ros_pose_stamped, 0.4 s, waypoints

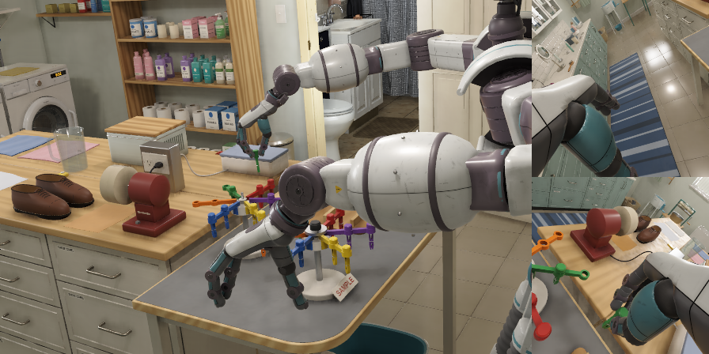R 818 -414 244, 0 0 -100, 97 22 0, 10, tips 22 43 152, 33 71 154, 8 76 154. L 423 601 336, 0 0 -100, -100 0 0, 119, tips 21 14 152, 30 -130 154, 6 -130 154. Base. Camera 2 1582 952, 35 -87 -35, -94 -33 -9
right_pose: {position: {x: 0.8176, y: -0.4144, z: 0.2441}, orientation: {x: -0.623, y: -0.782, z: 0.000, w: 0.002}}
right_gripper: {position: 0.0104}
right_thumb: {thumb_x: 0.0219, thumb_y: 0.0429, thumb_z: 0.1523}
right_index: {index_x: 0.0335, index_y: 0.0713, index_z: 0.1543}
right_middle: {middle_x: 0.0083, middle_y: 0.0759, middle_z: 0.1540}
left_pose: {position: {x: 0.4232, y: 0.6006, z: 0.3358}, orientation: {x: -0.707, y: 0.707, z: 0.001, w: 0.000}}
left_gripper: {position: 0.1190}
left_thumb: {thumb_x: 0.0215, thumb_y: 0.0136, thumb_z: 0.1519}
left_index: {index_x: 0.0299, index_y: -0.1297, index_z: 0.1536}
left_middle: {middle_x: 0.0058, middle_y: -0.1302, middle_z: 0.1545}
base: {forward: 0.0000, left: 0.0000, turn_left: 0.000}

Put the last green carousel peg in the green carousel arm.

right_pose: {position: {x: 0.8856, y: -0.3164, z: 0.2616}, orientation: {x: -0.558, y: -0.830, z: 0.000, w: 0.001}}
right_gripper: {position: 0.0000}
right_thumb: {thumb_x: 0.0218, thumb_y: 0.0547, thumb_z: 0.1496}
right_index: {index_x: 0.0325, index_y: 0.0653, index_z: 0.1523}
right_middle: {middle_x: 0.0083, middle_y: 0.0689, middle_z: 0.1510}
left_pose: {position: {x: 0.4231, y: 0.6010, z: 0.3352}, orientation: {x: -0.707, y: 0.707, z: 0.001, w: 0.000}}
base: {forward: 0.0000, left: 0.0001, turn_left: 0.000}
